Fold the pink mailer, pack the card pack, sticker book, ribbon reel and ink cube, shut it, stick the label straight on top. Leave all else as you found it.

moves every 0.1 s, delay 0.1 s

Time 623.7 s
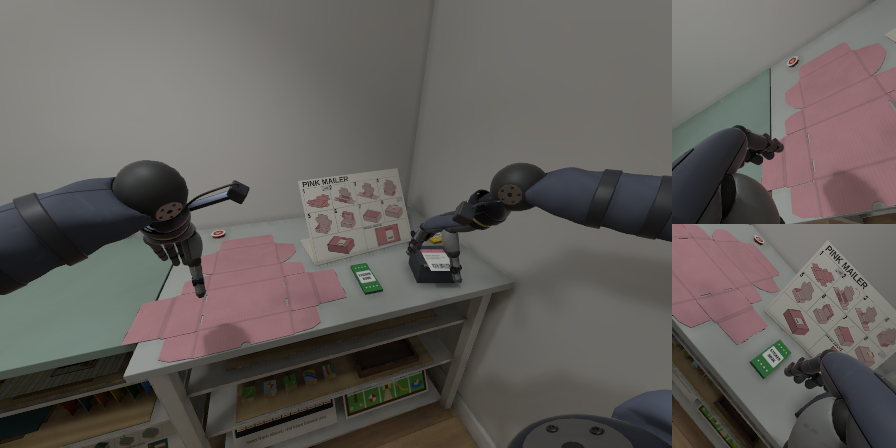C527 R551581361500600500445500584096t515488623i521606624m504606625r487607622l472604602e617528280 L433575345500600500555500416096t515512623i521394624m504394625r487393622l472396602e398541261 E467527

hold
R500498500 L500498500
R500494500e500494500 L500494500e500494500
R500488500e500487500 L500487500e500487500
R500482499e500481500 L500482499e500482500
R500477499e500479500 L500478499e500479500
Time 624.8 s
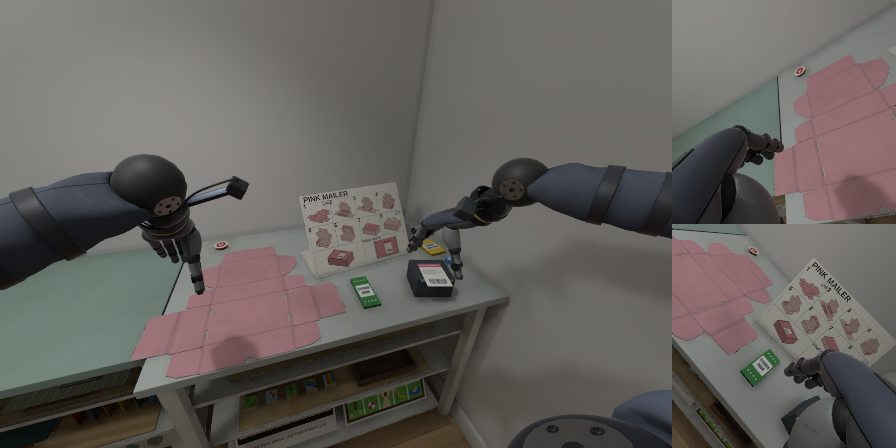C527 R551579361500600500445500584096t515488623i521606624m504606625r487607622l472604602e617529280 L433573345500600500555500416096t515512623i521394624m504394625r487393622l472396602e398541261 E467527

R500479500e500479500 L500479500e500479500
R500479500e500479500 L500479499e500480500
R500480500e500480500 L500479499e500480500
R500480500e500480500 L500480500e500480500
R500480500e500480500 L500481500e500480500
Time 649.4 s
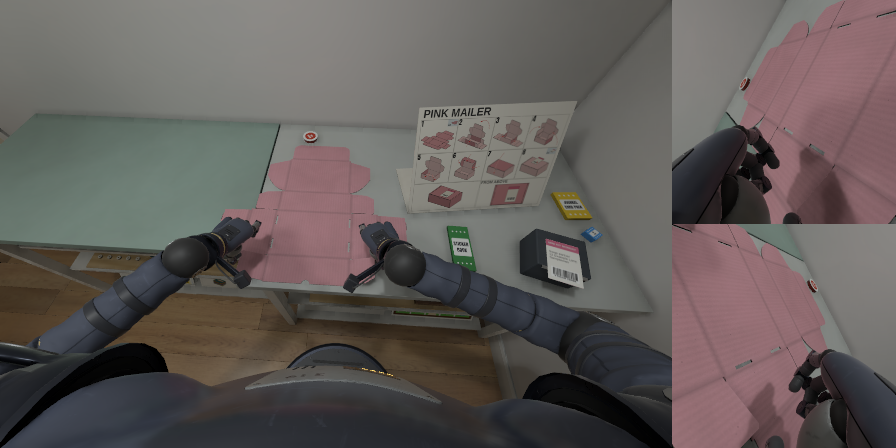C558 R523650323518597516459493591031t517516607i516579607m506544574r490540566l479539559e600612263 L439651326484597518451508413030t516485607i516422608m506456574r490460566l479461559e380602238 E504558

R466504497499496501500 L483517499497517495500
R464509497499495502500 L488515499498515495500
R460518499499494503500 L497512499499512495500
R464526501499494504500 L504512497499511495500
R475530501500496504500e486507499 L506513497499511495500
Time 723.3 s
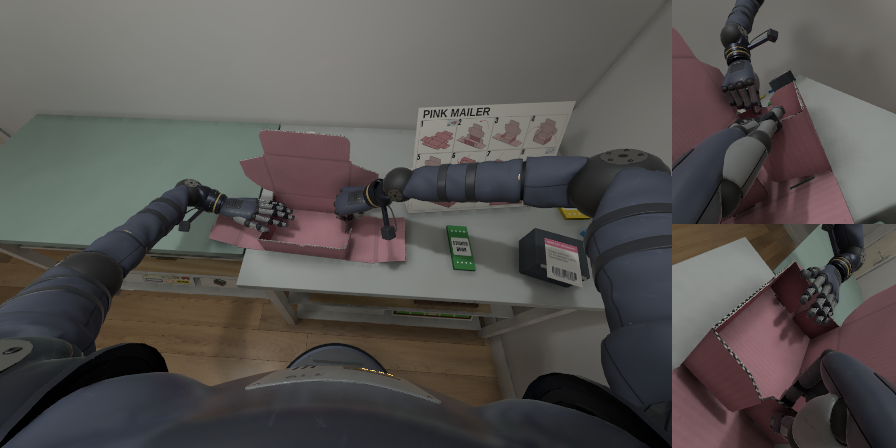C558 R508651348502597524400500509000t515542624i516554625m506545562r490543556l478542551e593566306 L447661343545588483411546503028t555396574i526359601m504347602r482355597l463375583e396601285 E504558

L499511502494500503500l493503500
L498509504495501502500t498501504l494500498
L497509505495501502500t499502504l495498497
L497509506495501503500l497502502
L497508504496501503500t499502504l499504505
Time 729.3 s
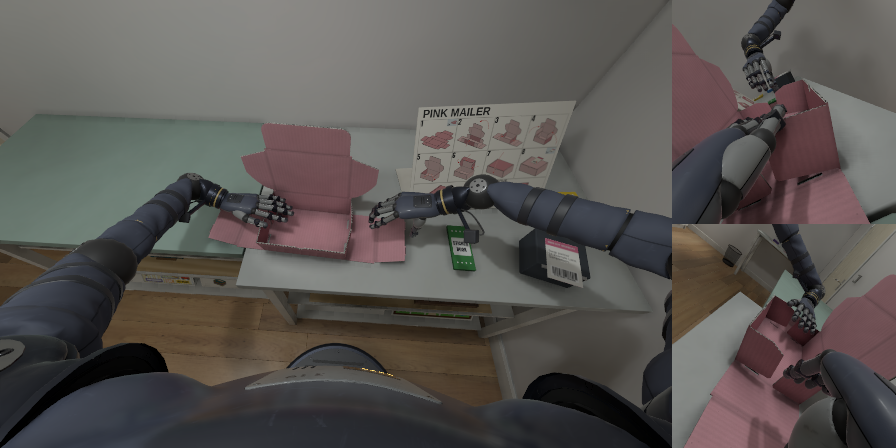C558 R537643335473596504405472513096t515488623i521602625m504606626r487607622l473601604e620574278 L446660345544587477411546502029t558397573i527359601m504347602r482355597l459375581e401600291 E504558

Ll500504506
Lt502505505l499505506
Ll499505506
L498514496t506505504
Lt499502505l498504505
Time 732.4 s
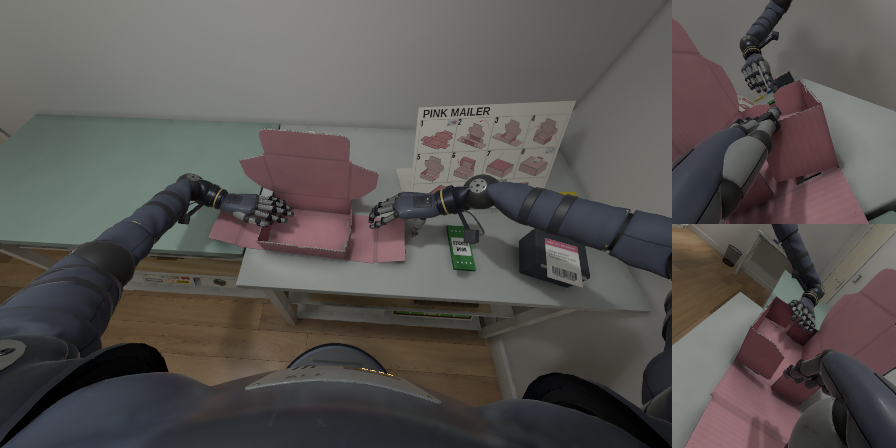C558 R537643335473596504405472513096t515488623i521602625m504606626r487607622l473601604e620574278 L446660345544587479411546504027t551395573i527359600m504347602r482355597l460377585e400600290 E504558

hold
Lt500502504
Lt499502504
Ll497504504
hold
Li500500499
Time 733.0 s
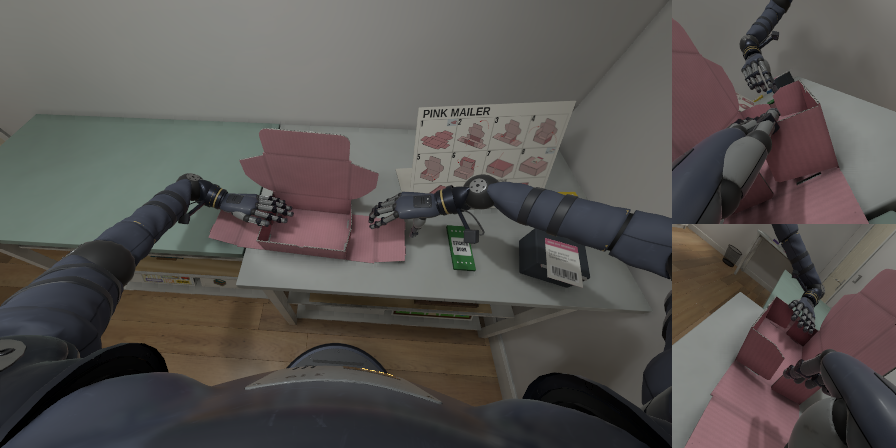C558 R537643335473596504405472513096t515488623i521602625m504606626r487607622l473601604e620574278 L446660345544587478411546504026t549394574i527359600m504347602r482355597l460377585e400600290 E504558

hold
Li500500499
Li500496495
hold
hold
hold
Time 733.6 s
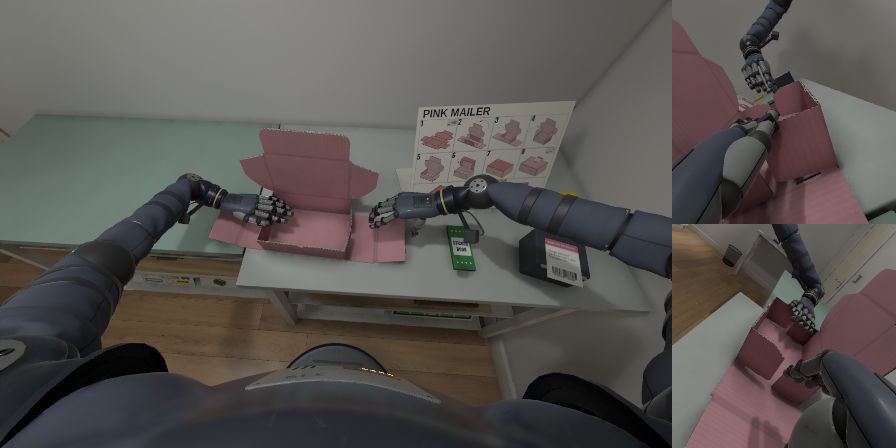C558 R537643335473596504405472513096t515488623i521602625m504606626r487607622l473601604e620574278 L446660345544587478411546504026t549394574i526360602m504347602r482355597l460377585e400600290 E504558

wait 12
Lt501503504
hold
hold
Lt502502503
hold
hold
Ll497504505
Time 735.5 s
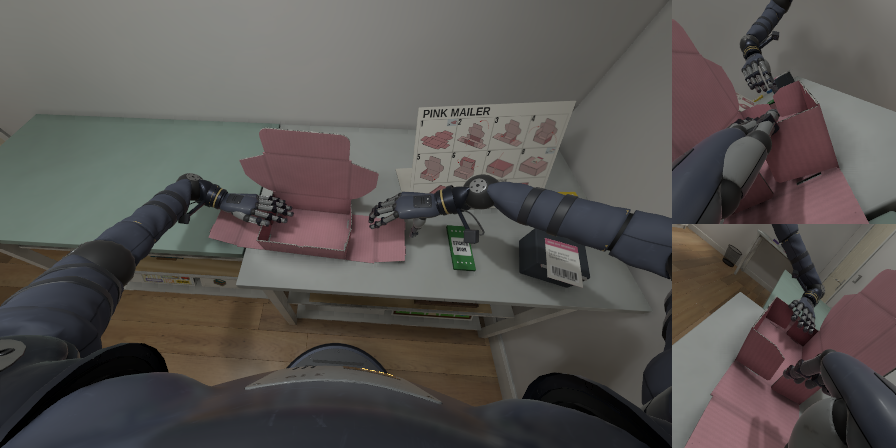C558 R537643335473596504405472513096t515488623i521602625m504606626r487607622l473601604e620574278 L446660345544587478411546504026t548394575i526360601m504347602r482355597l460377585e400600290 E504558

hold
hold
Lt502502502
Ll497507508
hold
hold
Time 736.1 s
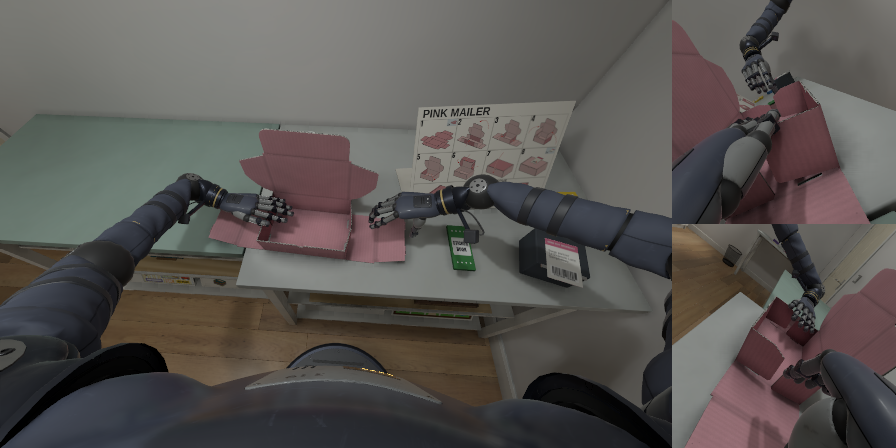C558 R537643335473596504405472513096t515488623i521602625m504606626r487607622l473601604e620574279 L446660346544587479411546504026t549395575i526360601m504347602r482355597l460376584e400600290 E504558

R485497490500500503500 Ll498507507
R471492477501500507500 Lt501501501
R466490472501500509500 Lt501501501
R466490473501500509500 Ll497504504
R464493474501500508500
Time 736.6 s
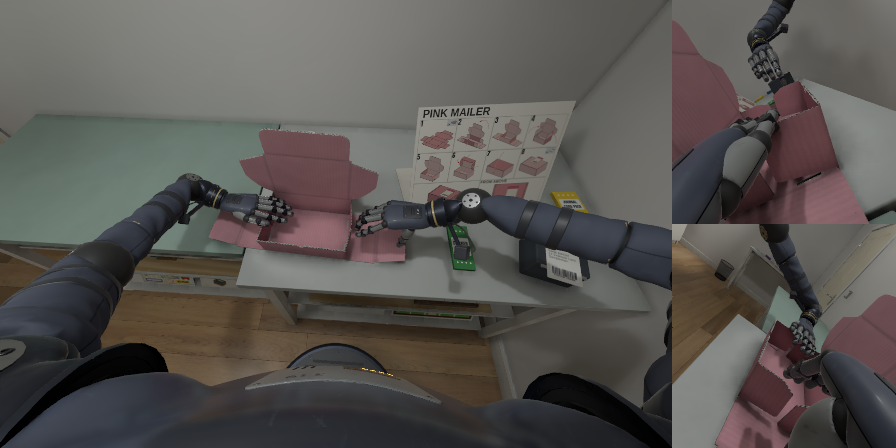C558 R525639325463593505408463512096t515488623i521602625m504606626r487607622l473601604e621575276 L446660346544587479411546504026t549394574i526359601m504347602r482355597l460378587e400600290 E504558

R462495476501500508500e494510502 Ll498504504
R460499480500500508500e489513507 Ll498504504
R458503484500500508500e484517511
R455505491500500506500
R454505499501500504500
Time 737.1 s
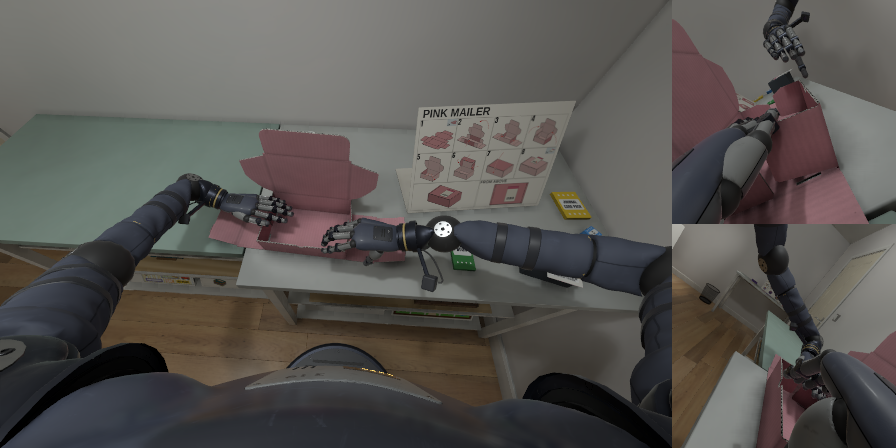C558 R503638313450586507414449512096t515488623i521602625m504606626r487607622l473601604e617582278 L446660345544587479411546504026t549394574i526359601m504347602r482355597l460377585e400600290 E504558

R454506506
R457506511
R474504517
R492502521
R501501518 Lt501502503
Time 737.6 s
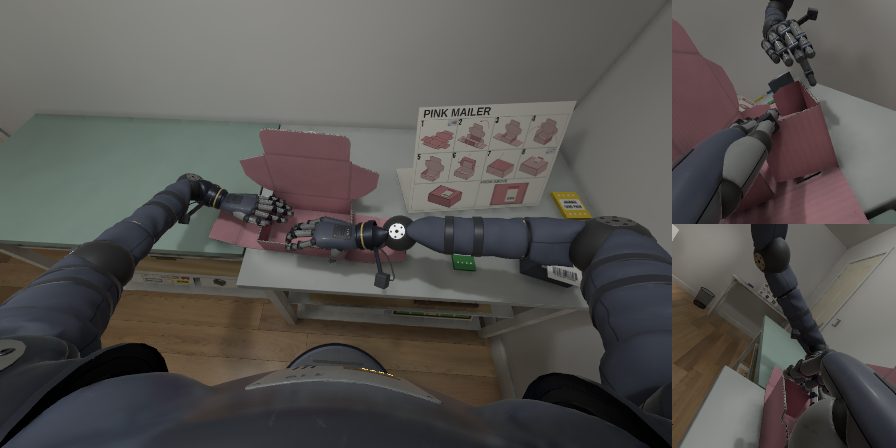C558 R484640317448585507416448511096t515488623i521602625m504606626r487607622l473601604e601585292 L447660345544587479411546504026t549394574i526359601m504347602r482355597l460377585e400600290 E504558

R502501513
R501501511 L499515497495500503500
R500501511 L498517497
L498518497494500503500
Rt496501500 L499519497
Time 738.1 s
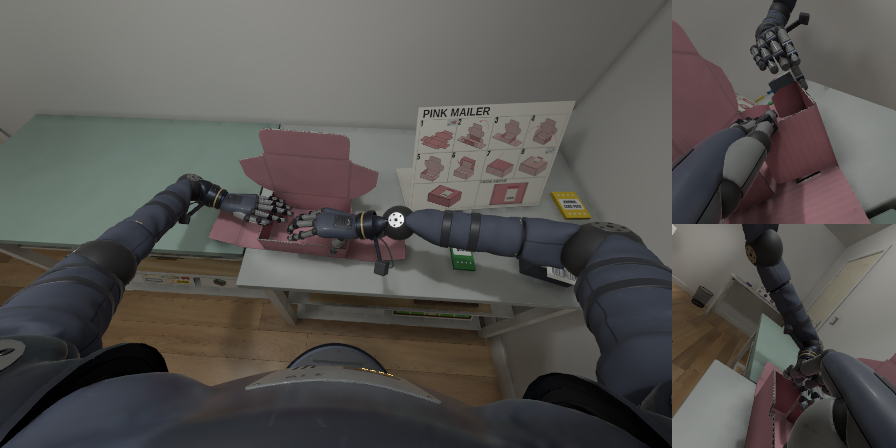C558 R484640323448585507416447511096t518487623i521602625m504606626r487607622l473601604e600588292 L446661346545587479412547504025t546394574i526359601m504347602r482355597l461376584e401600291 E504558

L498519497494500504500
R501501501t496501500 L498518496l496506507
R510499489t496501500e513493494 Ll496507507
R522496476e525486488 Ll496507508
R535495479499500499500t500500501e533488477 Ll495509509
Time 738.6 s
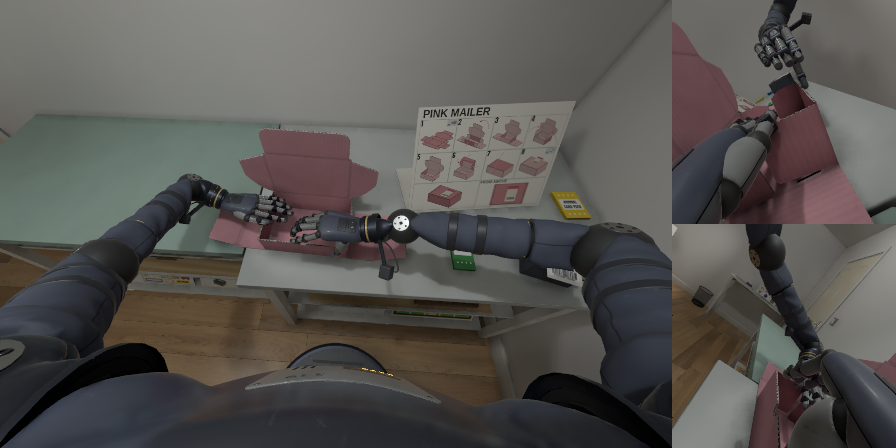C558 R488639319448585508416447511096t513488623i521602625m504606626r487607622l473601604e602587290 L447661346545587479412547504025t546394574i526359600m504347602r482355597l461376583e402600291 E504558

R544496491499500498500t502500500e534492469
R546499504498499496500e529491472 Ll495508508
R545501513498499494500e523488479 L498519496l496508507
R544502521498500492500e517485487
R542504525498500492500e512484493 Ll496508507
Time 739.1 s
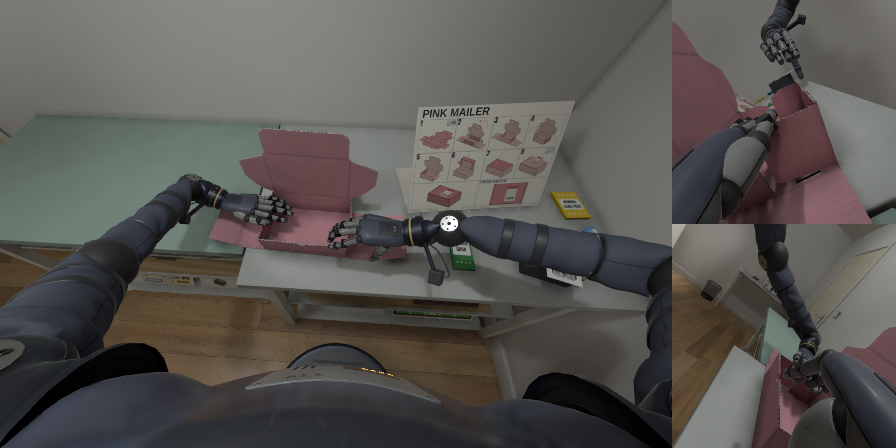C558 R512637317454589507412454512096t515488623i521603625m504606626r487607622l473602604e618581277 L446661346545587479412547504025t547393573i526359600m504347602r482355597l460378586e401600291 E504558

R539507529498500491500e506487499 Lt503503504l496508507
R537511533498500490500e501491504 Ll496507507
R534513535498500490500e497494508
R530513533498500491500e495496510
R518509522499500494500e496498507 Lt503503504
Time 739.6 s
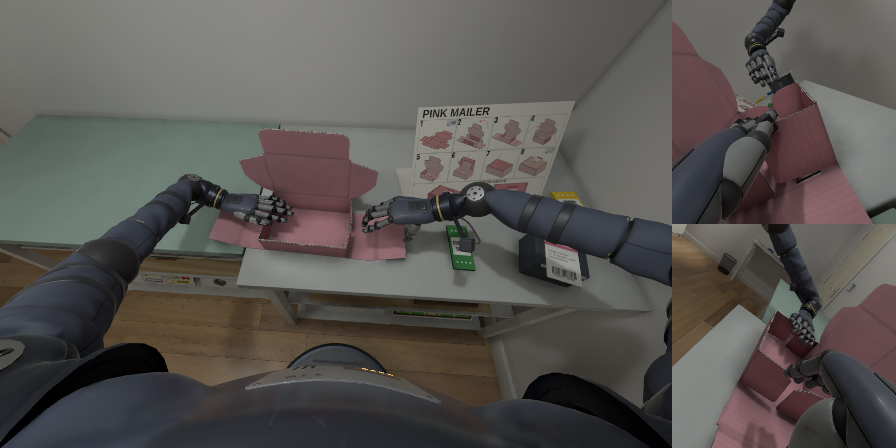C558 R533642332469595504406469513096t515488623i521603625m504606626r487607622l473602603e621575277 L446661346545587479412547504025t547394574i526359600m504347602r482355597l460378586e401600291 E504558

Re498498504 Ll497507507
R499502503
Ll497506507
Lt504504504
Ll497507507
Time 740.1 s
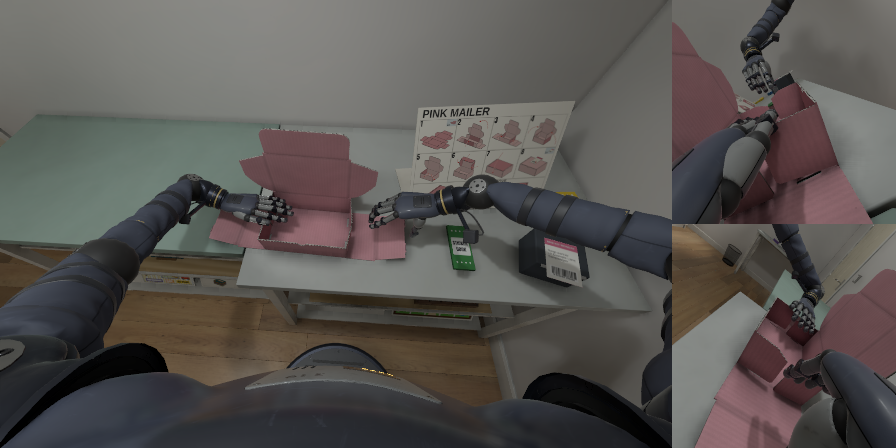C558 R537644335473596504405472513096t515488623i521603625m504606626r487607622l473602603e620574279 L446661346545587479412547505026t547394575i526359600m504347602r482355597l459376584e401600292 E504558

hold
L498521495492500505500l497510510
Lt501501503l497511511
Lt502501502l497508508
L497522495t501501501l497511510
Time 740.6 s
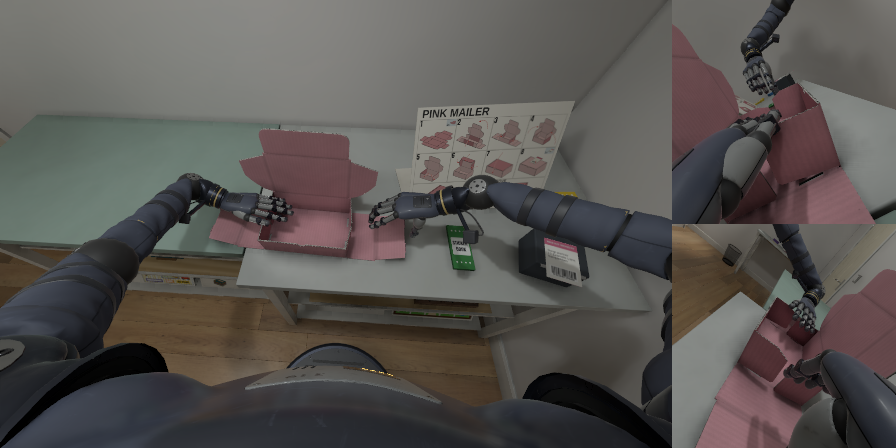C558 R537644335473596504405472513096t515488623i521603625m504606626r487607622l472603603e620574279 L447660347546587480412547505027t550395576i526359600m504347602r482355597l460377585e401600292 E504558

Ll497507506
Lt502502501
Lt500500501l497507506
Ll497507506
Lt499500501l497507506
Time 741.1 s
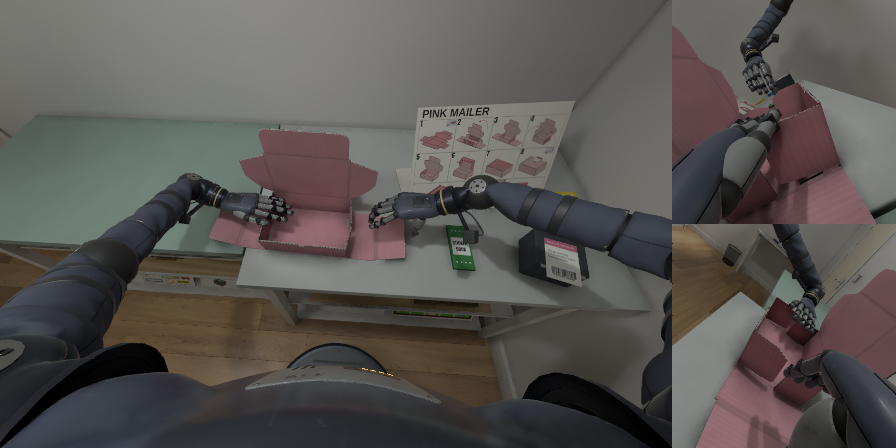C558 R537644335473596504405472513096t515488623i521603625m504606626r487607622l472603603e620574279 L446660347546587480412547506027t551395575i526359600m504347602r482355597l460377585e401600292 E504558

Lt499501501i500500499l498507505
hold
Lt504502501i500500499l498508506
Lt507504503i501496495l497505504
Ll497503503
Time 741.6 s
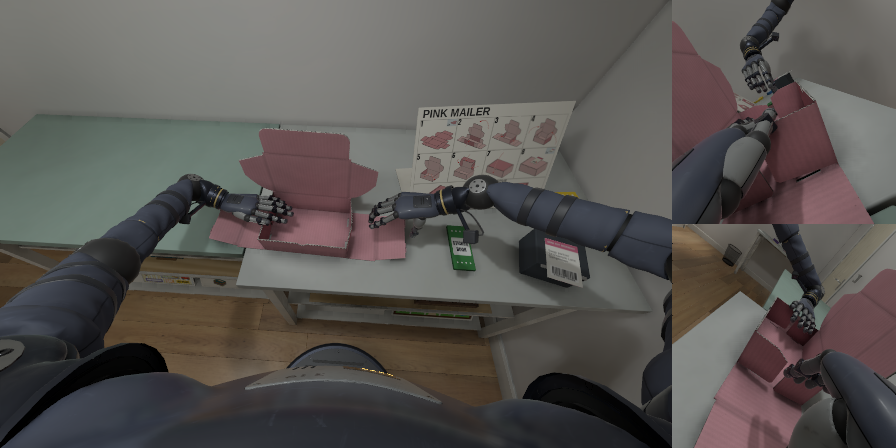C558 R537644335473596504405473513096t515488623i521604625m504606626r487607622l472603603e620574278 L446661346545587478412547504023t548393572i526362603m504347602r482355597l461379586e402600291 E504558

Lt506504504l497502503
Lt505504505l497505506
Ll497503504
Lt503505505l496508508
Lt503505505
Lt504505506l496508508
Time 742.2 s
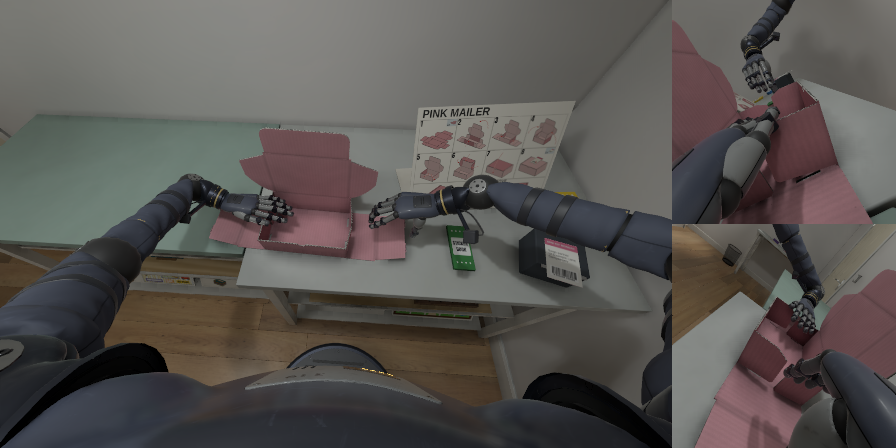C558 R537644335473596504405472513096t515488623i521604625m504606626r487607622l472603603e620574279 L446661346545587478412547504025t550394573i527360601m504347602r482355597l461376583e402600292 E504558

Ll496505505
R499501503 Lt504504506l496505505
Lt502504505
hold
Lt502504505l496505506
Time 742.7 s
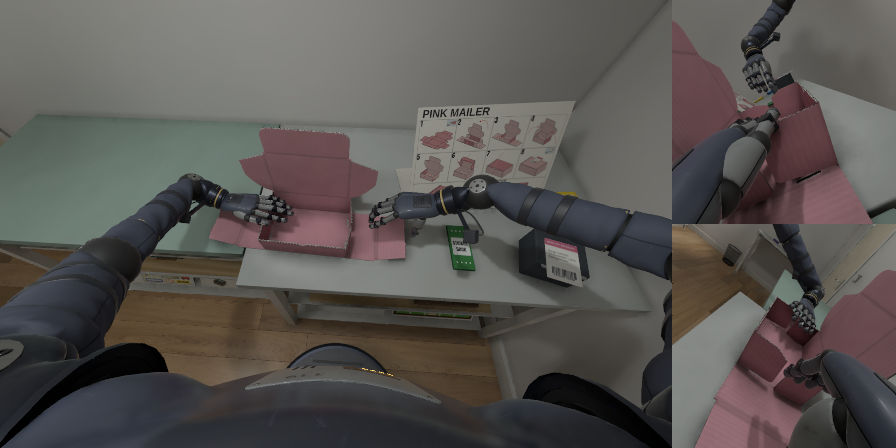C558 R537643335473596504405472513096t515488623i521604625m504606626r487607622l472603603e620574279 L446661346545586477412547504026t549394574i527360601m504347602r482355597l460378585e402600292 E504558

Lt503503505
Lt502503505l496506507
Lt502503504l496509509
Lt502503504
Lt505504504l495509509
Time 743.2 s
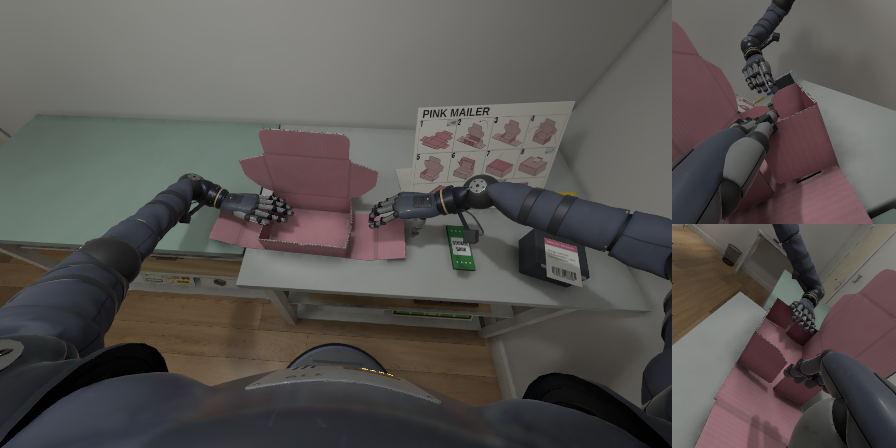C558 R537643335473596504405472513096t515488623i521604625m504606626r487607622l472603603e620574279 L446661346545587478412547504025t547394575i527360601m504347602r482355597l460377584e402600292 E504558

Ll495508508
Lt506505504
Lt506504503
Lt506504503
Ll497509508
hold
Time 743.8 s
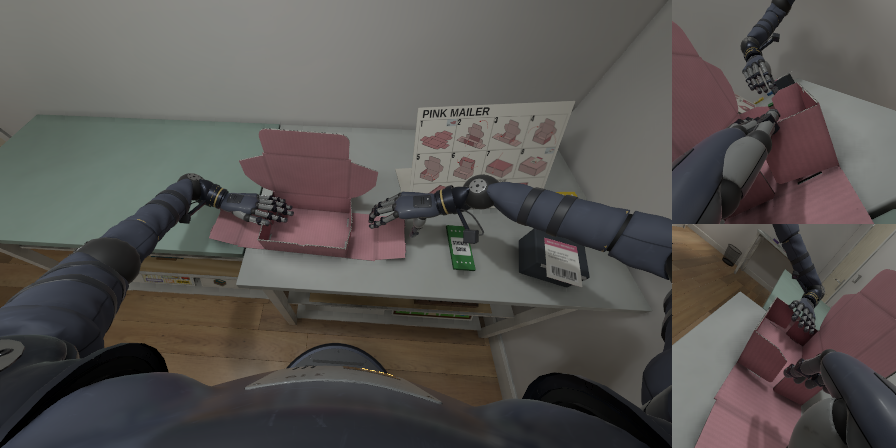C558 R537643335473596504405472513096t515488623i521604625m504606626r487607622l472603603e620574279 L446661346545587479412547504026t549395575i527360601m504347602r482355597l459377585e402600292 E504558

Lt504503503i500497496
Ll496508507
Lt503503503
Ll497507507
Lt502503504
Lt502502504l497506506
Ll497506506
R496501501 Ll498505505
R482496489500499504500 Lt500502503
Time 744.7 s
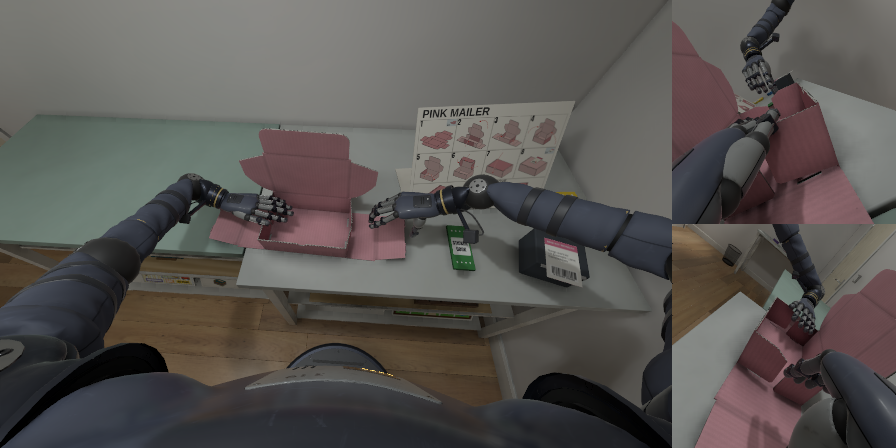C558 R537643335473596504405472513096t515488623i521604625m504606626r487607622l472603603e620574279 L446661346545587479412547505026t549394575i526359601m504347602r482355597l460378586e402600292 E504558

R467491476501499509500 Lt504504503
R460489470501499511500 Lt505504503
R458489470501499510500 Lt505504503
R455494473501499510500e494511502 Lt507504503
R452500477500499510500 Lt506504504l496506507
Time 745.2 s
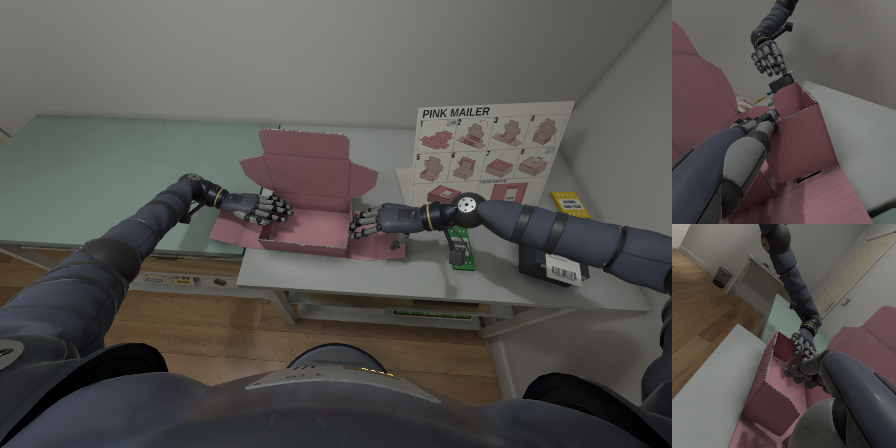C558 R520638322459591506409459511096t515488623i521604625m504606626r487607622l472603603e620578276 L446661346545587478412547504026t548394574i526359601m504347602r482355597l461377585e402600292 E504558

R449504485500500508500
R447506493500500506500
R446507502500500504500
R450507511e462505534 Lt501502503l496509510
R468504519 L497518495l496510510
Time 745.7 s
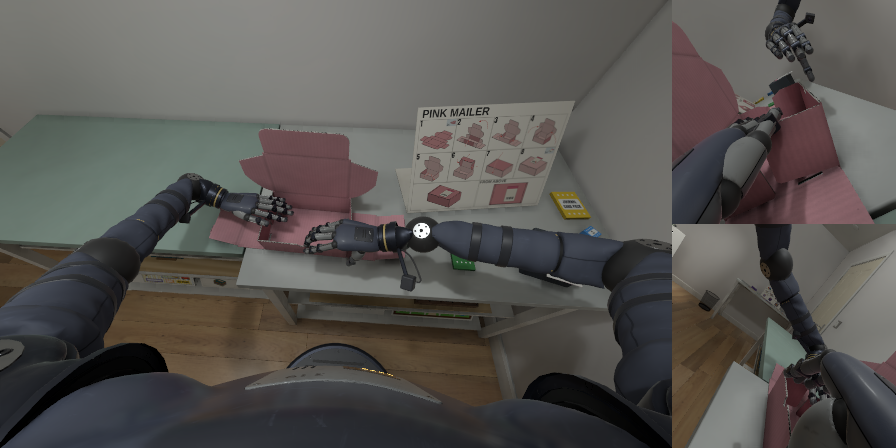C558 R492639314447585506416447510096t515488623i521604625m504606626r487607622l472603603e608587285 L446660347545587479412547505027t552395575i526359601m504347602r482355597l460375583e401600292 E504558

R489502523 L498516494492499505500
R500501519 L499514494492498505500t502503503
R502502512 L499512495492498504500
R501502510 Ll498506506
R500501511 L498513496t501501501
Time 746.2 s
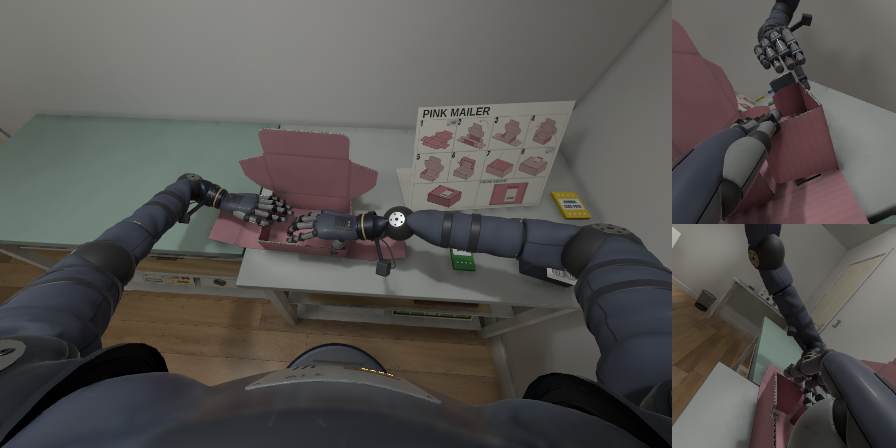C558 R484640322447585506416447510096t517488623i521604625m504606626r487607622l472603603e600589291 L446660345545587478411546502027t551396576i526359601m504347602r482355597l459379587e400600290 E504558

R500501509t496500500 L498513494l499505505
L498513493495500503500t501500500
Rt494502500 L498515495499500503500t501500500
L498518498503500502500l500504505
Rt495503500 L498520499505500502500t502501501
